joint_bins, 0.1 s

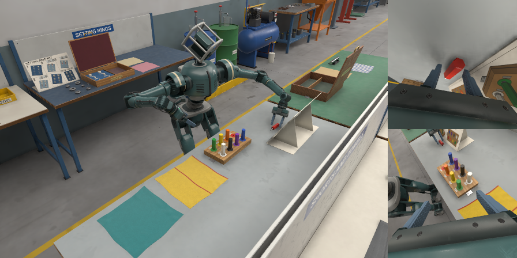R joints 75 86 -59 104 132 -84 -58, 393 -321 1099, 11 70 -71, 98 -17 -2, 110. L joints 30 71 -41 87 108 -64 111, 457 374 844, 21 -54 -81, 93 37 -1, 51. Torso joints 386. Base. Camera 1521 -1003 1889, -71 45 -54, 55 84 -3

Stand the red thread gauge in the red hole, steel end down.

128 128 128 128 128 128 128 255 128 128 128 128 128 128 128 117 128 128 128 128
